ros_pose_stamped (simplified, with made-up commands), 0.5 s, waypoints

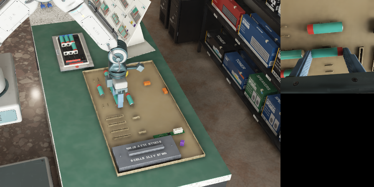R 541 -131 32, 1 0 -100, 0 -100 0, 64. Base. Camera 219 -1300 1105, 25 71 -65, 95 -30 4
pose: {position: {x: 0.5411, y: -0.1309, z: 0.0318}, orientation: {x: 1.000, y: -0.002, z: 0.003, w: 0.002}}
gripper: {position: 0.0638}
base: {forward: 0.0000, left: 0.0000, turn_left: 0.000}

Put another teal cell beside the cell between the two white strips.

pose: {position: {x: 0.5208, y: -0.0619, z: 0.0720}, orientation: {x: 1.000, y: -0.002, z: 0.003, w: 0.001}}
gripper: {position: 0.0539}
base: {forward: 0.0001, left: 0.0000, turn_left: 0.000}
